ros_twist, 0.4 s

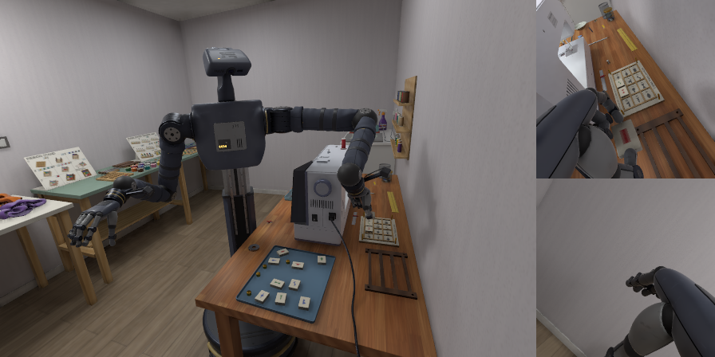R 449 -410 267, 52 -11 -85, 83 -17 53, 96, tips 15 -12 123, 21 106 124, 4 106 125, -13 107 122, -28 104 102. L 388 472 213, 14 27 -95, 89 -45 0, 24, tips 17 -20 107, 16 -74 108, 6 -45 62, -10 -43 56, -22 -42 51. Base. Camera 1184 30 644, -95 10 -30, 13 99 -7

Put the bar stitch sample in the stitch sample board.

right_twist: {linear: {x: 0.000, y: 0.000, z: 0.000}, angular: {x: 0.00, y: 0.00, z: 0.00}}
right_gripper: {position: 0.096}
right_thumb: {thumb_x: 0.000, thumb_y: 0.000, thumb_z: 0.000}
right_index: {index_x: 0.000, index_y: 0.000, index_z: 0.000}
right_middle: {middle_x: 0.000, middle_y: 0.000, middle_z: 0.000}
right_ring: {ring_x: 0.000, ring_y: 0.000, ring_z: 0.000}
right_little: {little_x: 0.000, little_y: 0.000, little_z: 0.000}
left_twist: {linear: {x: -0.140, y: 0.211, z: -0.094}, angular: {x: -0.01, y: 0.00, z: -0.06}}
left_gripper: {position: 0.009}
left_thumb: {thumb_x: 0.000, thumb_y: 0.000, thumb_z: 0.000}
left_index: {index_x: 0.000, index_y: 0.000, index_z: 0.000}
left_middle: {middle_x: 0.000, middle_y: 0.000, middle_z: 0.000}
left_ring: {ring_x: 0.000, ring_y: 0.000, ring_z: 0.000}
left_little: {little_x: 0.000, little_y: 0.000, little_z: 0.000}
cmd_vel: {linear: {x: 0.000, y: 0.000}, angular: {z: 0.000}}
